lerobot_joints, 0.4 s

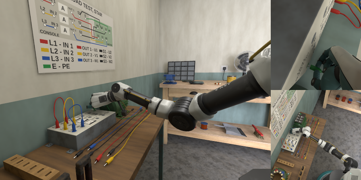R joints 46 35 65 51 -40 -100, 717 -543 88, 72 -57 -39, 62 79 -2, 0, tips 16 40 104, 18 61 107, 6 45 63, -10 43 56, -22 42 51. Torso joints 246. Base. Camera 291 123 306, 25 -95 -17, -97 -25 -2
{"j1.pos": 46.3, "j2.pos": 34.5, "j3.pos": 65.2, "j4.pos": 50.6, "j5.pos": -39.5, "j6.pos": -100.0, "grip.pos": 0, "thumb_x.pos": 16.4, "thumb_y.pos": 40.2, "thumb_z.pos": 104.5, "index_x.pos": 18.1, "index_y.pos": 60.6, "index_z.pos": 106.9, "middle_x.pos": 6.3, "middle_y.pos": 44.6, "middle_z.pos": 62.9, "ring_x.pos": -10.3, "ring_y.pos": 43.2, "ring_z.pos": 56.1, "little_x.pos": -21.9, "little_y.pos": 41.7, "little_z.pos": 51.2, "t1.pos": 245.7, "forward.pos": 0.0, "left.pos": 0.0, "turn_left.pos": 0.0}

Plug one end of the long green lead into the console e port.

{"j1.pos": 45.9, "j2.pos": 34.2, "j3.pos": 63.9, "j4.pos": 51.7, "j5.pos": -38.3, "j6.pos": -101.7, "grip.pos": 0, "thumb_x.pos": 19.1, "thumb_y.pos": 59.8, "thumb_z.pos": 90.4, "index_x.pos": 22.7, "index_y.pos": 39.2, "index_z.pos": 92.5, "middle_x.pos": 6.3, "middle_y.pos": 44.6, "middle_z.pos": 62.8, "ring_x.pos": -10.6, "ring_y.pos": 42.7, "ring_z.pos": 55.6, "little_x.pos": -21.2, "little_y.pos": 40.8, "little_z.pos": 52.0, "t1.pos": 245.6, "forward.pos": 0.0, "left.pos": 0.0, "turn_left.pos": 0.0}
